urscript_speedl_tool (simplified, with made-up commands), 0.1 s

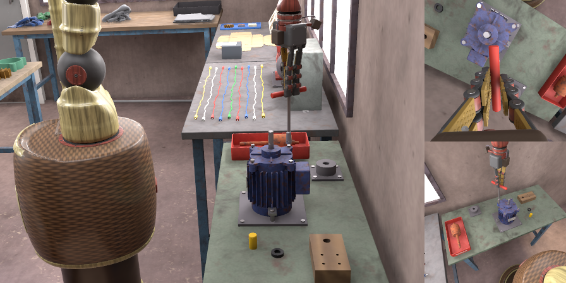R 186 447 1410, 0 100 0, -44 0 90, 13. Base. Camera 796, -2 39 92, 100 5 0

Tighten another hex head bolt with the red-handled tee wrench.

speedl(in_tool([0.001, -0.004, -0.001, 0.02, 0.01, -2.05]), a=5)
rq_move(255)
set_base([0.000, 0.000, 0.00])
